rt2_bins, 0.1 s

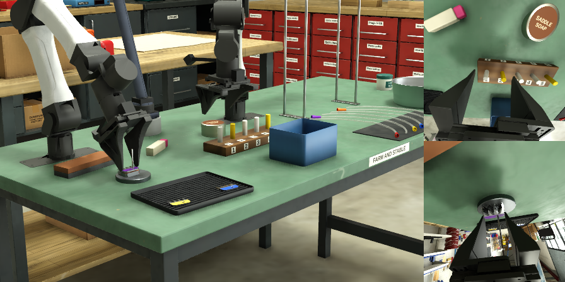R 324 -277 34, 59 4 -80, -4 100 1, 41. L 267 39 108, -4 1 -100, 2 100 1, 75. Camera 1604 -1136 490, -73 63 -26, 66 75 -1

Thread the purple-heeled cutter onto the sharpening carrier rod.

0 128 128 127 128 128 128 72 128 128 128 128 128 128 0
